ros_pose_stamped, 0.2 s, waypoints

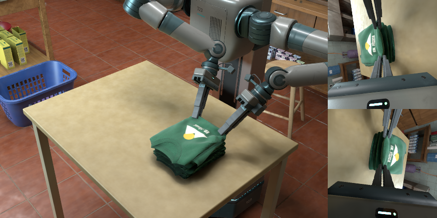R 454 278 93, 62 31 -72, 75 3 66, 6. L 449 406 92, 64 -26 -72, -75 -3 -66, 6. Base. Camera 1310 1101 936, -53 -63 -57, -77 64 1
right_pose: {position: {x: 0.4545, y: 0.2776, z: 0.0926}, orientation: {x: 0.604, y: 0.703, z: 0.348, w: 0.145}}
right_gripper: {position: 0.0057}
left_pose: {position: {x: 0.4492, y: 0.4065, z: 0.0925}, orientation: {x: -0.632, y: 0.680, z: -0.339, w: 0.155}}
left_gripper: {position: 0.0060}
base: {forward: 0.0000, left: 0.0000, turn_left: 0.000}

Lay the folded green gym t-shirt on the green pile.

right_pose: {position: {x: 0.4534, y: 0.2774, z: 0.0924}, orientation: {x: 0.605, y: 0.703, z: 0.345, w: 0.142}}
right_gripper: {position: 0.0030}
left_pose: {position: {x: 0.4480, y: 0.4067, z: 0.0922}, orientation: {x: -0.632, y: 0.680, z: -0.337, w: 0.154}}
left_gripper: {position: 0.0038}
